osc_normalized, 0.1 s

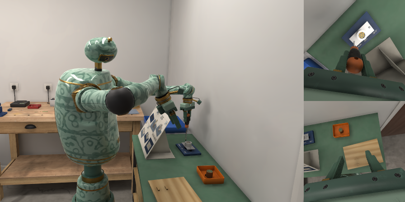R 438 -200 353, 46 12 -88, 25 -97 0, 59. L 565 363 208, 3 -2 -100, -68 -73 -1, 32. Base. Camera 343 -1260 686, -2 98 -21, 100 2 4

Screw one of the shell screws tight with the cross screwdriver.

[0.000, 0.000, 0.000, 0.000, 0.000, 0.000, -0.06, 0.000, -0.001, 0.000, 0.002, -0.001, 0.343, 1.00, 0.000, 0.000, 0.000]
